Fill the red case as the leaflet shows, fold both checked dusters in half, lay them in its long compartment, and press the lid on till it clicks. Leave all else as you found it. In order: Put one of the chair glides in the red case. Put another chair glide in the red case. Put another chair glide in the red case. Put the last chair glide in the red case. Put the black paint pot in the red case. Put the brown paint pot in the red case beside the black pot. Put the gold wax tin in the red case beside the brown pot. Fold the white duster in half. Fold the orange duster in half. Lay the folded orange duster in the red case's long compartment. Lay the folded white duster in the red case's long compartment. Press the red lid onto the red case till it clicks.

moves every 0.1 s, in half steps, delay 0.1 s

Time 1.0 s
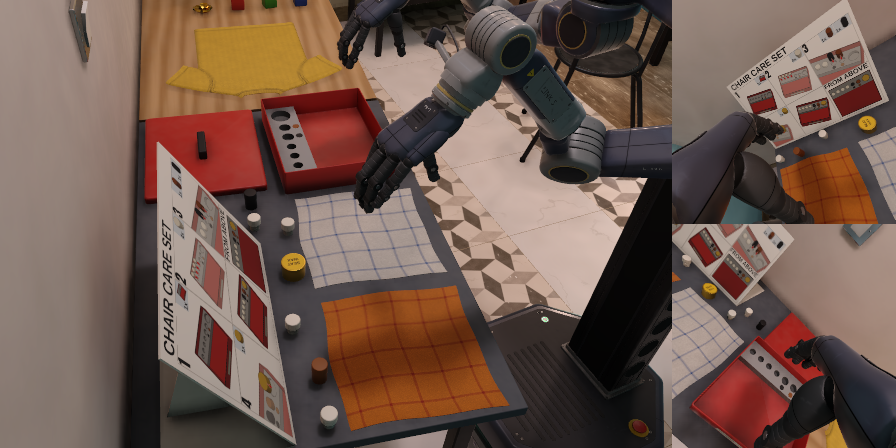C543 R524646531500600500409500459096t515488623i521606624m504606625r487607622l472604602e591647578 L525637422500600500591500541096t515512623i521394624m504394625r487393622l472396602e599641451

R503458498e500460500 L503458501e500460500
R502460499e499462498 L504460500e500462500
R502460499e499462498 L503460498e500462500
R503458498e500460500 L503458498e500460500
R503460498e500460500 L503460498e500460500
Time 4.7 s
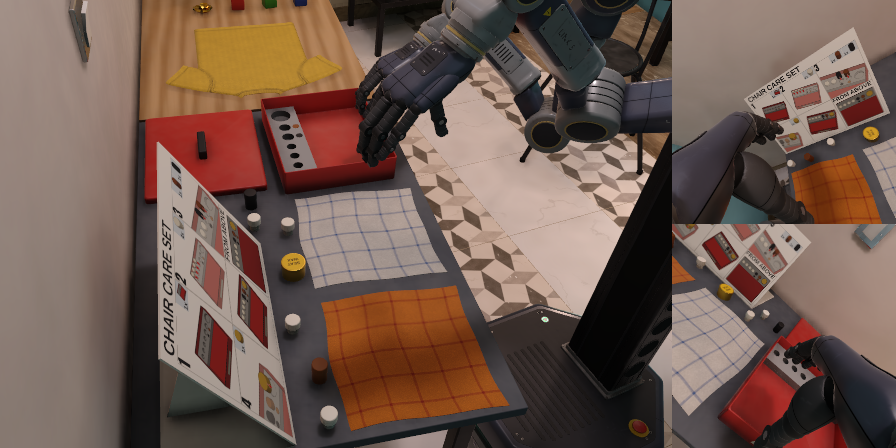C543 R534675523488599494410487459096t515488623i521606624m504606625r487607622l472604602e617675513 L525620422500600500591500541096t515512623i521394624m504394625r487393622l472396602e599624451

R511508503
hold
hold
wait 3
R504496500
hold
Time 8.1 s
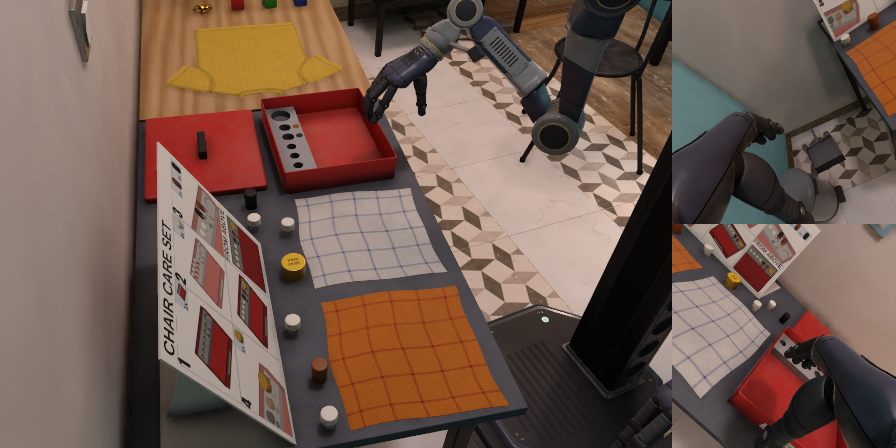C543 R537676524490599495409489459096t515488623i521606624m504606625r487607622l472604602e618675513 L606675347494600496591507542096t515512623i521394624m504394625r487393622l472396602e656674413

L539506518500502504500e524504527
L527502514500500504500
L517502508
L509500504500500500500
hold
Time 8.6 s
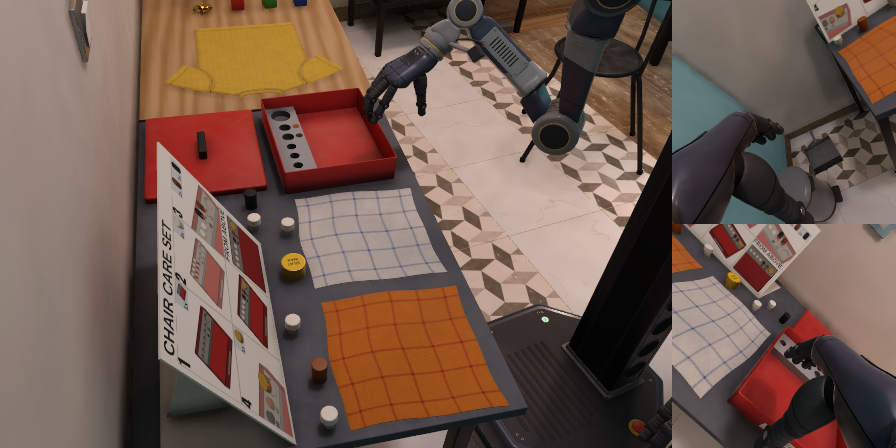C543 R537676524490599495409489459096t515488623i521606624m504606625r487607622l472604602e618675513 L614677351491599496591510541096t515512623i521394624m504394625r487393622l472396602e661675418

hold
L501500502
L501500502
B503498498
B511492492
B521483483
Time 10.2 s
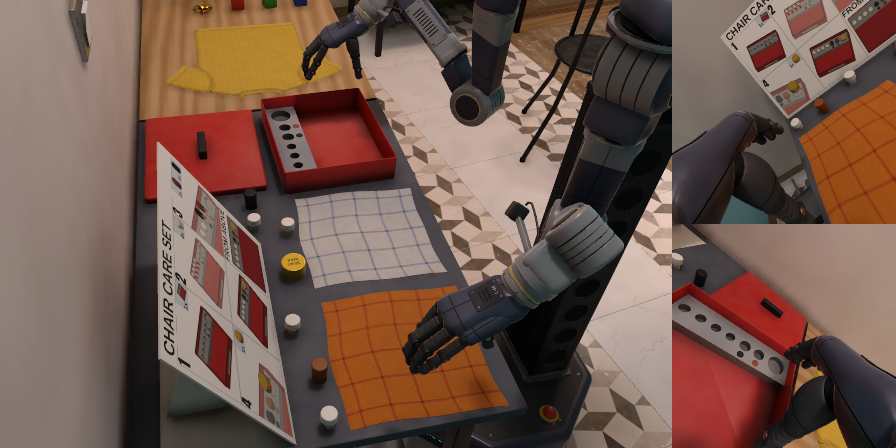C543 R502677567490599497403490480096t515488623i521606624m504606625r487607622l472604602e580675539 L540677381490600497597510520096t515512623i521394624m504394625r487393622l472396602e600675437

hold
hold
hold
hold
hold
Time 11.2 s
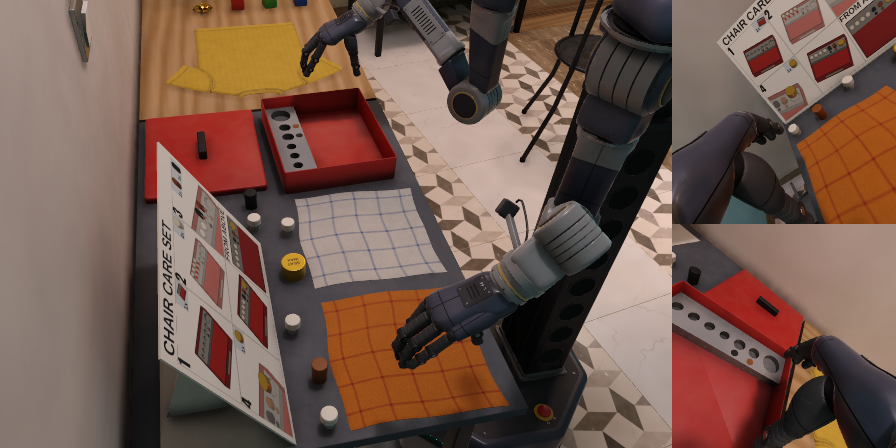C543 R503676567490599498403489480096t515488623i521606624m504606625r487607622l472604602e579675539 L540677381490599498597510520096t515512623i521394624m504394625r487393622l472396602e600675437

E524503
E554507
E588512
E615516
E632519
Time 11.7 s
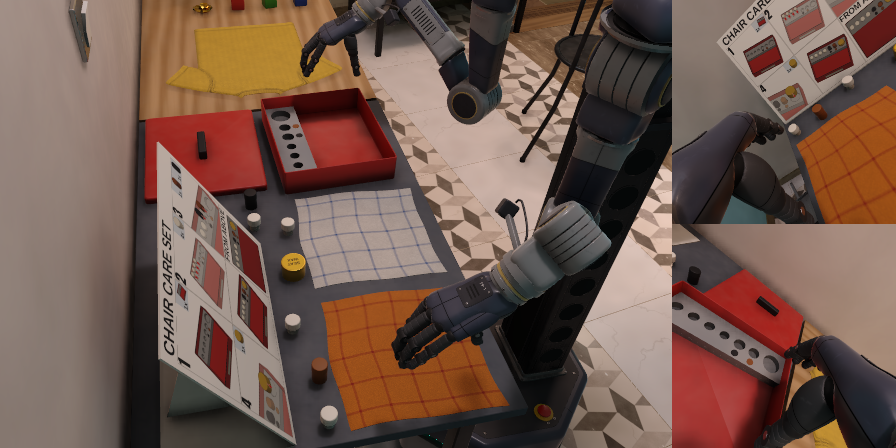C543 R502676567490599498403489480096t515488623i521606624m504606625r487607622l472604602e579675539 L540677381490599498597510520096t515512623i521394624m504394625r487393622l472396602e600675437

E635519
E623517
E598514
E564509
hold
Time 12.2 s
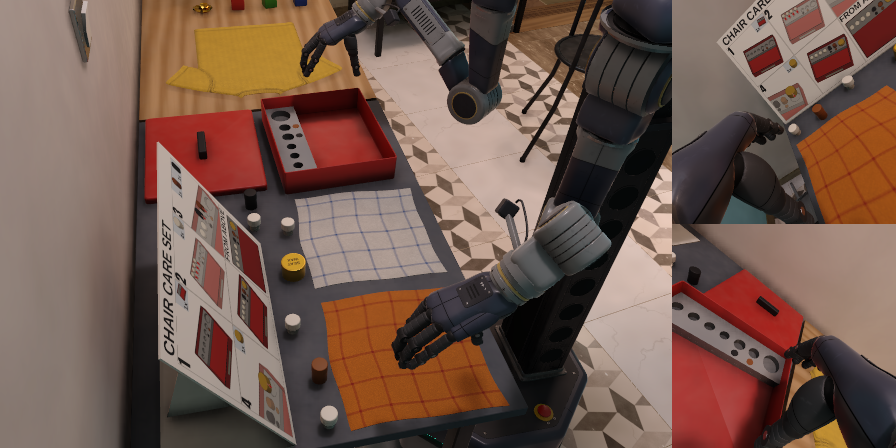C543 R502676567490599498403489480096t515488623i521606624m504606625r487607622l472604602e579675539 L540677381490599498597510520096t515512623i521394624m504394625r487393622l472396602e600675437

hold
hold
hold
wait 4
Li501500500r500513502l500503502
Li502500500m501500500r500540494l502524507
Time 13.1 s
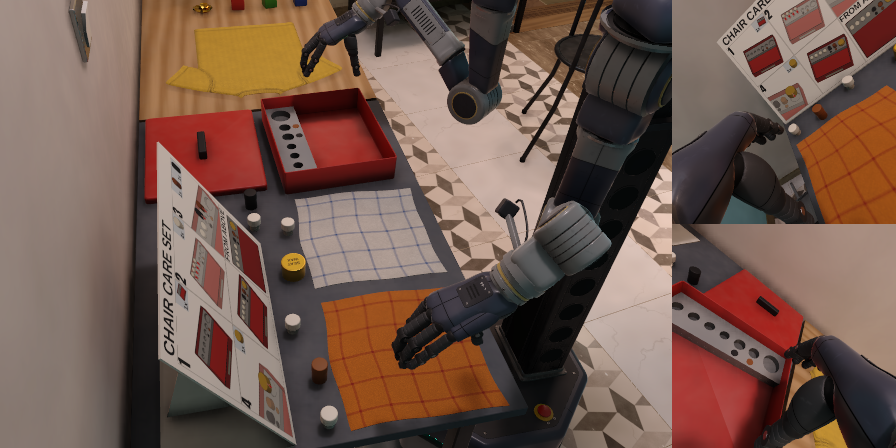C543 R502676567490599498403489480096t515488623i521606624m504606625r487607622l472604602e579675539 L540677381490599498597510520096t515512623i521394624m504394625r488396622l472396602e600675437

Lm502500500r502561468l506556494
Li502500500r503552450l507561465
Lr502525454l504539454
Lr501505474l502510464
Ll500500488
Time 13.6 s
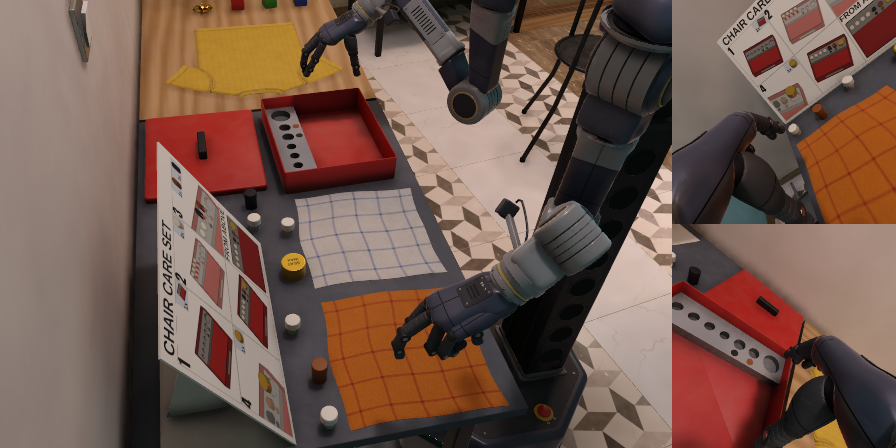C543 R502676567490599498403489480096t515488623i521606624m504606625r487607622l472604602e579675539 L540677381490599498597510520096t515512623i524395624m506394625r490460570l478462565e600675437

Ll501500498
Lr500500498l501500498
Ri501500500r500487501l500497502 Ll501500498
Ri502500500m501500500r500460494l502476507
Rm502500500r502439468l506444494 Ll500500499
Ri502500500m502500500r503448451l507439465
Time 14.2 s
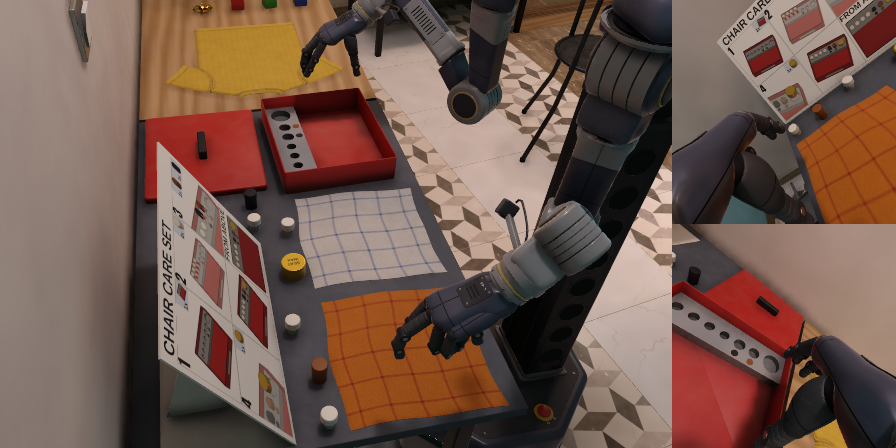C543 R502676567490599498403489480096t515488623i523605624m505606625r487565614l474577609e579675539 L540677381490599498597510520096t515512623i524395624m506394625r490460566l479462561e600675437

Rr502475452l504461454
Rr501495473l502490464 Ll500499499
Rl500500488
Rt500501501i500497501m500498500l501501494 Lt500498501i500503501m500502500
Rt500510501i500487501m500490500 L483504494500496502500t500490501i500513501m500510500
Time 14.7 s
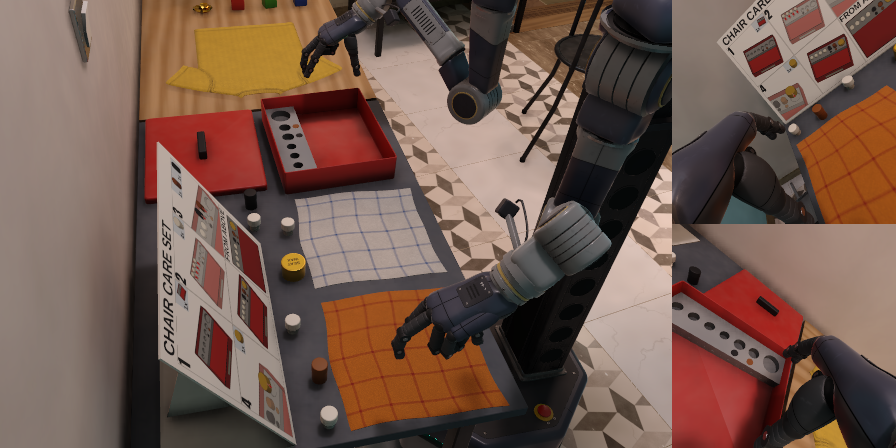C543 R502676567490599498403489480096t515488623i524605625m506606625r490540567l478538562e579675539 L540677381490599498597510520096t515512623i524395624m506394625r490460566l479461560e600675437

Rt500511501i500486501m500488500 L458510487499492506500t500489501i500515501m500512500
Rt500515501i500488500m500488500 L445514482499488506500t500487501i500512500m500512500
Rt500513500i500490499m500488500 L443514482497488505500t500488500i500510500m500512500
Rt500513500i500489500m500488500 L443514482496488507500t500487500i500511500m500512500
Rt500513500i500488500m500488500 L443512482496488507500t500488500i500511500m500512500
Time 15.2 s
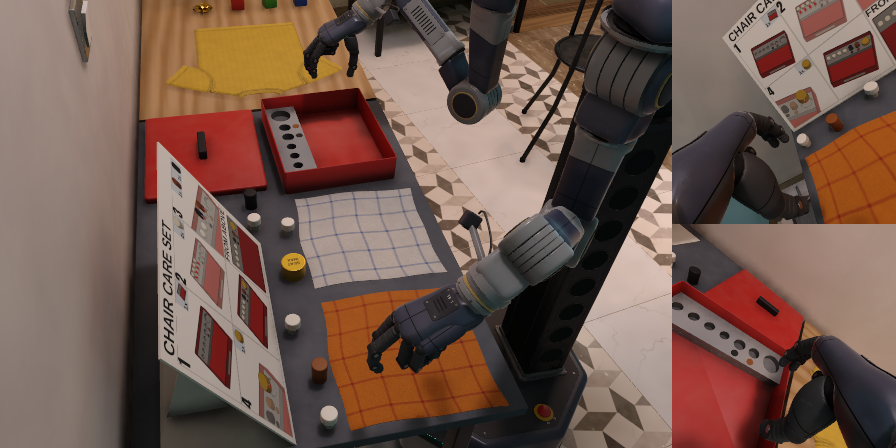C543 R502676567490599498403490480063t515508624i524584625m506587625r490540566l479539559e579675539 L525680376485599495594515529063t515493625i524416626m506413625r490460566l479461560e598675434

Rt500505500i500495500m500490500 L445514482496488507500t500498500i500499500m500501500
Rt500503500i500496500m500495500 L445514482498488508500t500487499i499505499m500506499r500500499l500500499
Rt500503500m500497500 L445516482498488508500t500497500i500503500m500505500r500500501l500501500
Rt500506499i500496499m500498499r500500499 L445522482497490505500t500497500m500505500r500500501
Rt499500500i500499500m500499500 L452532486497494503500t500495500i500503500m500503500r500500501l501500500
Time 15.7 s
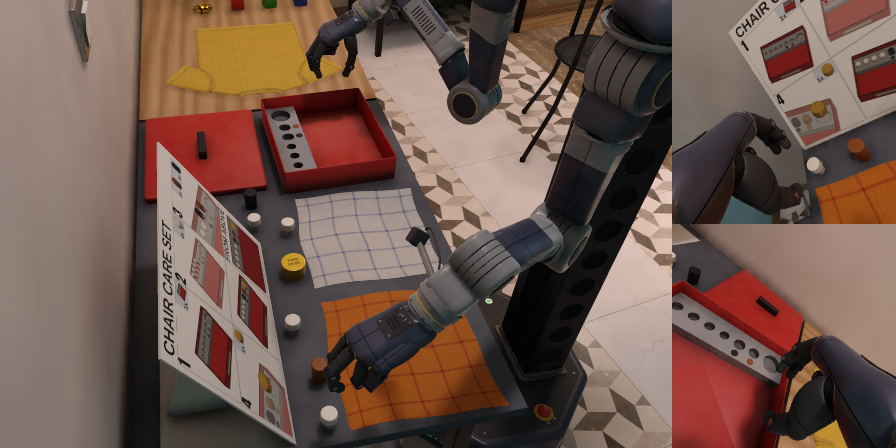C543 R502676567490599498403489480045t515516624i524576625m506577625r490540566l479539559e579675539 L509685371481598492590521539045t515483624i524423626m506422625r490460566l478461560e593674431

Rt499500500 L461542490t500501500i500501500m500501500
Rt500499500 L475550493t500501500
L489554496t500503500i500499500
Rr500500501 L498538500
L502514500
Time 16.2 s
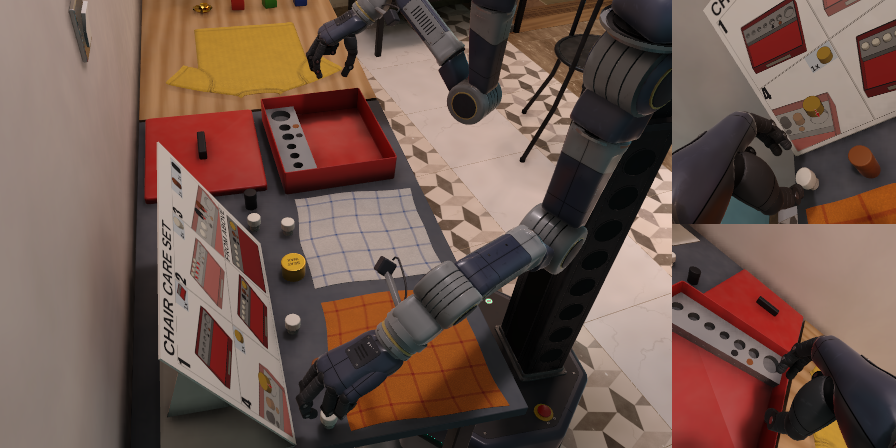C543 R502676567490599498403489480045t515517624i524576625m506577625r490540566l479539559e579675539 L502698369480598491589522540045t515483624i524424625m506423625r490460567l479461559e592674431

hold
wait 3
R502500502 L504498501
hold
hold
hold
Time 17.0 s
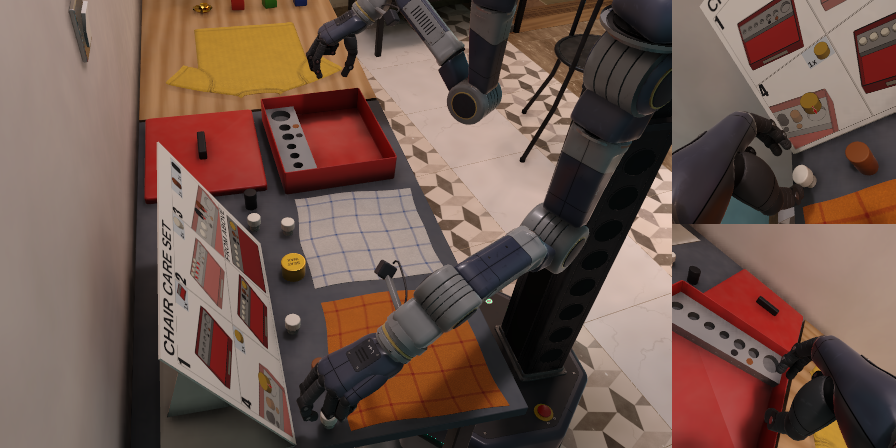C543 R502677567490599498403489480045t515517624i524576625m506577625r490540566l479539559e579675539 L503698369480598491589522540045t515483624i524423625m506423625r490460567l479461559e593674431

L502516500t500495500i500505500m500505500
L502532500
L502534502t500495500i500505500
L502526502500500502500t500496500i500505500m501505500
L503514503t500496500i500505500
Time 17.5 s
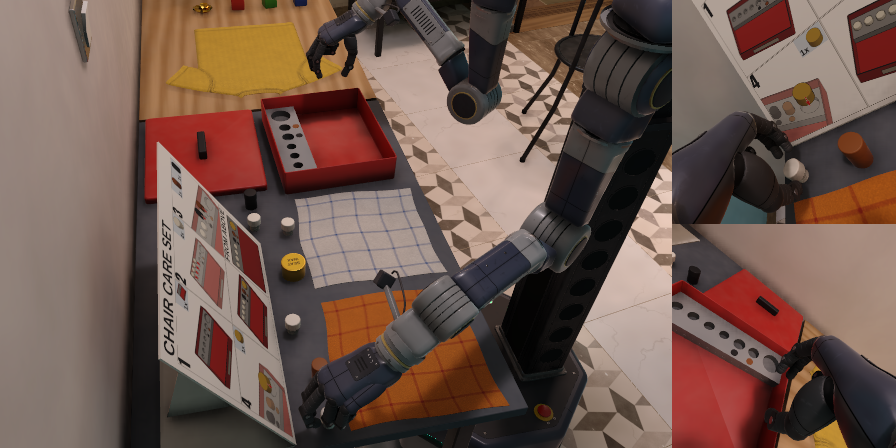C543 R502677567490599498403489480045t515517624i524576625m506577625r490540566l479539559e579675539 L502705369480597491589522540034t515478624i524429625m506429625r490460567l479461559e594674432

L504504501t500496500i500505500m500505500
Lt500496500i500505500m500505500
Lt500495500i500505500m500505500
Lt500495500i500505500m500505500
L500494500t499500500i500501500m500505500
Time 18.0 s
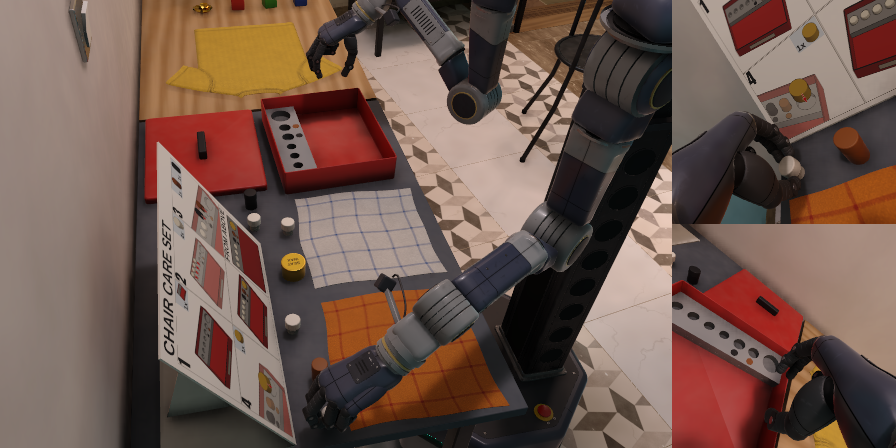C543 R502677567490599498403489480045t515517624i524576625m506577625r490540566l479539559e579675539 L503706369479597491589523540022t515473625i524436626m507436625r490460567l479461559e594674433

L500478500t500497499i500502499m500501499
L502454500t500491498i499504499m500502499r500500498l500500499
L501428506t501485496i499506498m500503498r500500497l500500497
L500414518t501488497
L495430550i499507498m499505498r500500497l501500497
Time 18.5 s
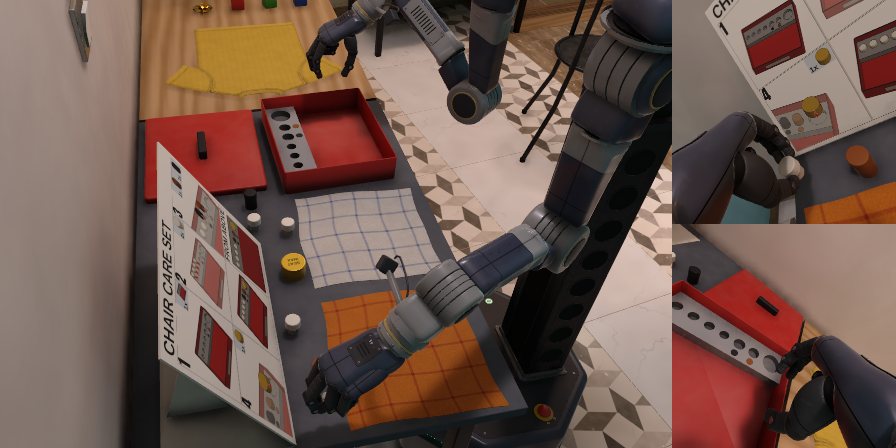C543 R502677567490599498403489480045t515517624i524576625m506577625r490540566l479539559e579675539 L503691371479597491589523540020t515471624i524437625m507437625r490460564l479461557e592674431

L490454584t502488497m499506498r500500497l501499498
L488478602500502500500t502486497i499508498m500507498l501499498
L489494606500504500500t502485496r500500497l500500498
L489500606500504500500m500506498l500500498
L487500608500506500500r500499497l500500498
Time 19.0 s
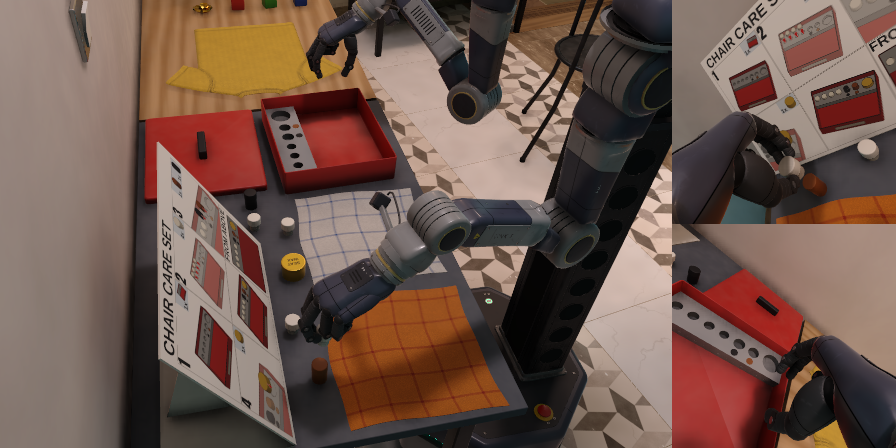C543 R502677567490599498403489480045t515517624i524576625m506577625r490540566l479539559e579675539 L500685398479597491590523538019t515472624i524437625m507437625r490460560l479460554e600675436

L487500608r500499497l500499498
L489500608502504500500
L489498608502506500500
L489498608r500499499l500499499
L488500606500504498500
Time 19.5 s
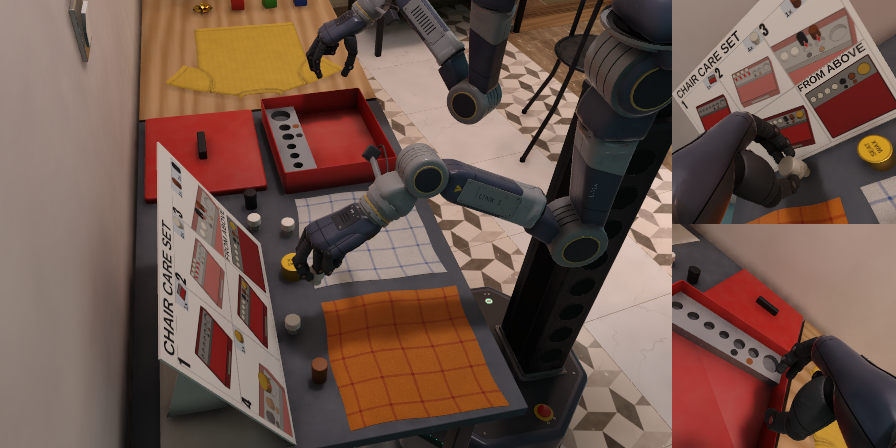C543 R502677567490599498403489480045t515517624i524576625m506577625r490540566l479539559e579675539 L496685428478597492591523534019t515471624i524437625m506437625r490459557l478459552e602675436

L488500606500506498500
L489498608r499499499
L489500608502504500500
L489500606502506500500
L489498606
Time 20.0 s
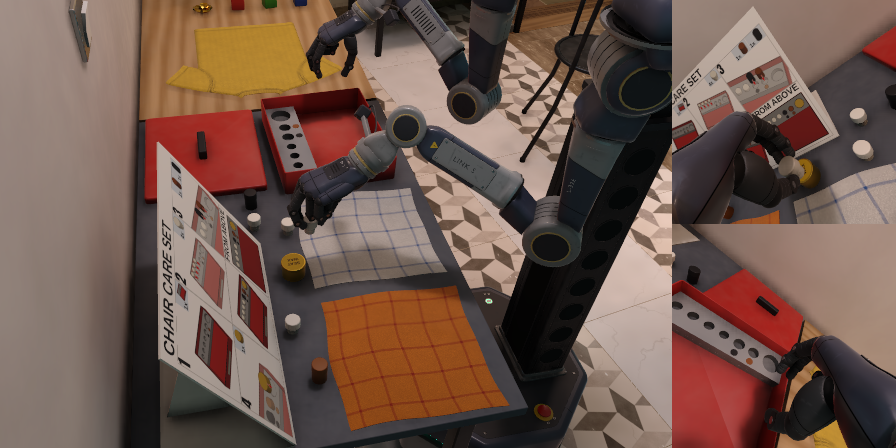C543 R502677567490599498403489480045t515517624i524576625m506577625r490540566l479539559e579675539 L493685458479598493593522530019t515471624i524437625m506437625r490458556l478458551e592674436

L488498606500504500500
L487500608500504500500
L489500608500504500500
L489498606500506500500
L490496604502506500500
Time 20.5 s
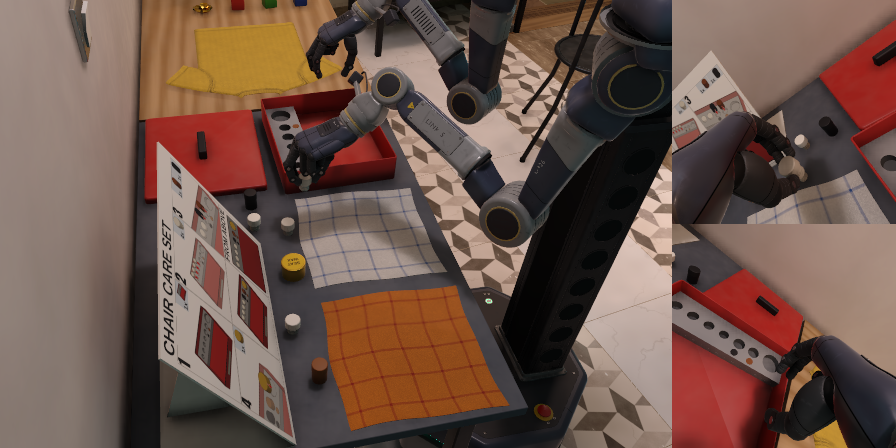C543 R502677567490599498403489480045t515517624i524576625m506577625r490540566l479539559e579675539 L489685488479597493594522526019t515471624i524437625m506437625r490458556l478458551e576670444

L490500602502504500500
L492512586
L494522564500502500500
L499516535
L502504509502502500500
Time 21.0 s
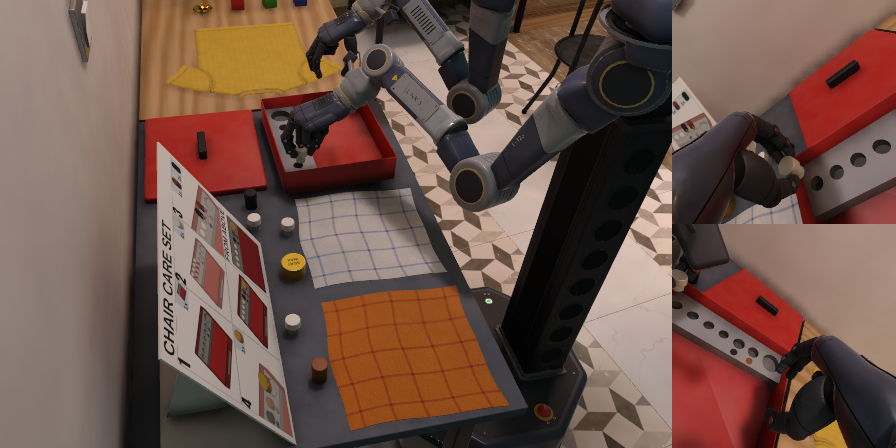C543 R502677567490599498403489480045t515517624i524576625m506577625r490540566l479539559e579675539 L487689509479597494594522524019t515471624i524437625m506437625r490458556l478458551e567664455

hold
hold
hold
hold
L504518499
L506536499
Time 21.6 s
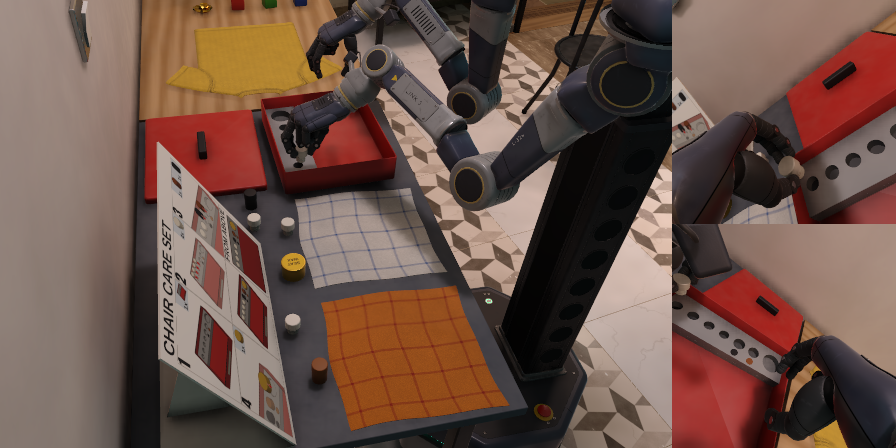C543 R502677567490599498403489480045t515517624i524576625m506577625r490540566l479539559e579675539 L487689509478598495595522524019t515471624i524437625m506437625r490458556l478458551e568664455

L504538499
L502530498
L502520498
L502516498
L502512500
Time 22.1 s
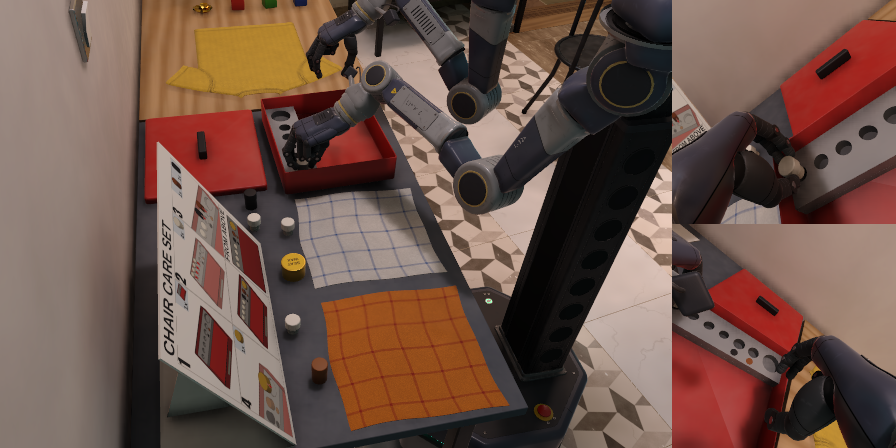C543 R502677567490599498403489480045t515517624i524576625m506577625r490540566l479539559e579675539 L488698509479598495595522524019t515471624i524437625m506437625r490458556l478458551e570665454

L502512498
L502510498
L502506498
hold
L502500498
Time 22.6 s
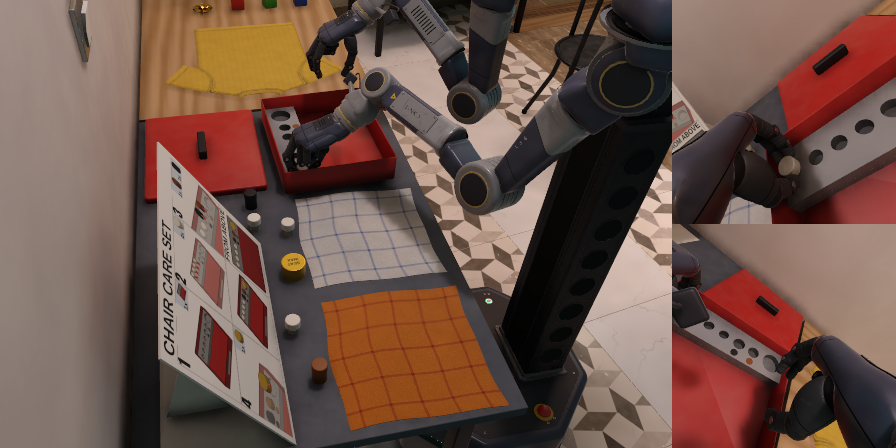C543 R502677567490599498403489480045t515517624i524576625m506577625r490540566l479539559e579675539 L488701509479598495595522524019t515471624i524437625m506437625r490458556l478458551e570665454

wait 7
L502498498t501493498i499504499m500503499
L502494498t501500500i500501500m500501500
L502492498t500501500i500498500m500498500
L502490498t500502500i500497500m500497500
L502482498t500503500i500496500m500496500
